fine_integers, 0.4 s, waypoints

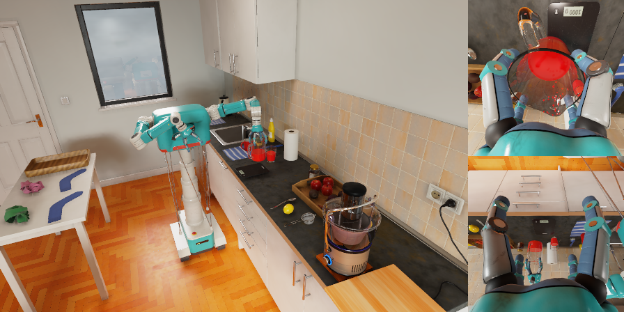R 433 -5 312, 0 43 -90, -70 65 31, 126, tips 0 -73 123, 72 0 123, 0 72 123, -72 0 123. L 518 431 267, 10 -1 -100, -71 -70 -6, 101, tips 0 56 124, 58 0 124, 0 -58 123, -59 0 123. Base. Camera 2218 -355 1046, -85 30 -43, 36 93 -6
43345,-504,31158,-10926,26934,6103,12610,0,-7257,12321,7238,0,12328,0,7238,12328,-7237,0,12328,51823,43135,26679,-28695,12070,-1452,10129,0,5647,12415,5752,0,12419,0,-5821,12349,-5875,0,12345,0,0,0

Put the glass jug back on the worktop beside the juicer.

43273,-556,31192,-10928,26923,6107,12610,0,-7253,12323,7235,0,12329,0,7235,12329,-7235,0,12329,51744,43082,27040,-28700,12067,-1499,8634,-100,3129,12222,1620,0,11830,-1300,-721,11149,-532,0,11209,11117,0,0
